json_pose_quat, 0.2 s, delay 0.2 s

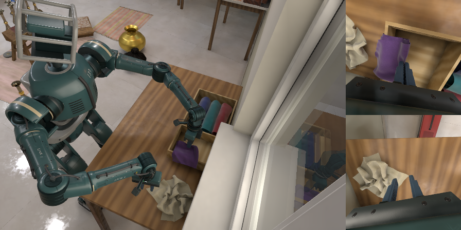R 509 -177 118, -1 0 -100, -98 -21 1, 31. L 595 123 89, 0 -15 -99, 1 99 -15, 3. Base. Camera 720 -558 1102, -21 62 -76, 92 39 6
{"right": {"position": [0.509, -0.177, 0.118], "rotation": [0.003, 0.779, -0.627, -0.001], "gripper": 0.031}, "left": {"position": [0.595, 0.123, 0.089], "rotation": [0.001, 0.004, 0.997, -0.073], "gripper": 0.003}, "base": [0.000, 0.000, 0.000]}

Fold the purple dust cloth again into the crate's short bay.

{"left": {"position": [0.595, 0.141, 0.080], "rotation": [0.001, 0.004, 0.997, -0.079]}}
